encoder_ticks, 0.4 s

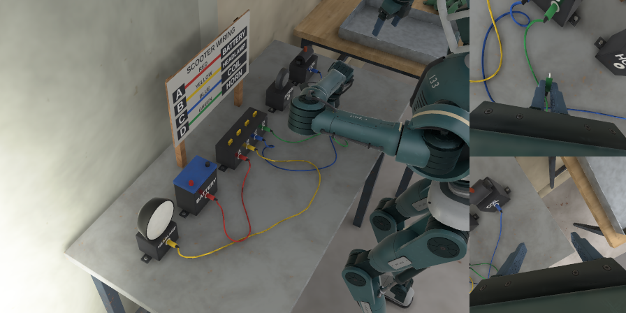R joints 131 88 -117 123 -91 94 -125, 370 -400 221, 20 -8 -98, -36 -93 0, 88. L joints 88 10 -104 99 -111 85 -62, 438 2 64, 28 14 -95, 44 -90 -1, 11. Torso joints 426. Base. Camera 38 1103 1133, 36 -58 -73, -85 -53 0
3543,3048,715,3446,1009,3120,625,88,3045,2162,869,3171,788,3014,1341,11,426,0,0,2048

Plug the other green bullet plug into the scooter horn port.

3543,3048,715,3446,1009,3120,625,88,3030,2033,875,2967,796,2932,1085,0,426,0,0,2048
